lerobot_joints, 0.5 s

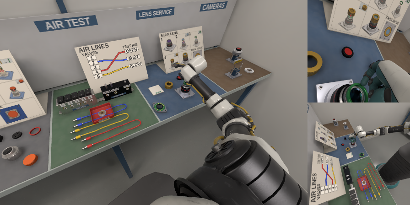R joints 16 54 86 27 -76 47, 463 -619 964, 0 0 -100, 65 -76 0, 25, tips 16 20 107, 16 74 108, 6 45 63, -10 43 56, -22 42 51. Torso joints 375. Base. Head -36 46. Camera 66 -54 1477, 55 -41 -73, -59 -81 1
{"j1.pos": 16.1, "j2.pos": 54.0, "j3.pos": 86.1, "j4.pos": 26.6, "j5.pos": -76.5, "j6.pos": 46.6, "grip.pos": 26, "thumb_x.pos": 16.3, "thumb_y.pos": 19.6, "thumb_z.pos": 106.6, "index_x.pos": 16.4, "index_y.pos": 73.7, "index_z.pos": 107.8, "middle_x.pos": 6.2, "middle_y.pos": 45.3, "middle_z.pos": 62.8, "ring_x.pos": -10.0, "ring_y.pos": 43.2, "ring_z.pos": 55.7, "little_x.pos": -21.8, "little_y.pos": 41.5, "little_z.pos": 51.2, "t1.pos": 375.2, "forward.pos": 0.0, "left.pos": 0.0, "turn_left.pos": 0.0, "pan.pos": -35.9, "tilt.pos": 45.9}

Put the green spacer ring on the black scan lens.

{"j1.pos": 15.9, "j2.pos": 53.6, "j3.pos": 85.5, "j4.pos": 26.3, "j5.pos": -75.8, "j6.pos": 46.4, "grip.pos": 10, "thumb_x.pos": 16.3, "thumb_y.pos": 21.5, "thumb_z.pos": 106.2, "index_x.pos": 16.4, "index_y.pos": 71.6, "index_z.pos": 107.1, "middle_x.pos": 6.3, "middle_y.pos": 44.6, "middle_z.pos": 62.6, "ring_x.pos": -10.1, "ring_y.pos": 43.5, "ring_z.pos": 55.4, "little_x.pos": -21.2, "little_y.pos": 40.9, "little_z.pos": 51.3, "t1.pos": 375.2, "forward.pos": 0.0, "left.pos": 0.0, "turn_left.pos": 0.0, "pan.pos": -35.9, "tilt.pos": 45.9}
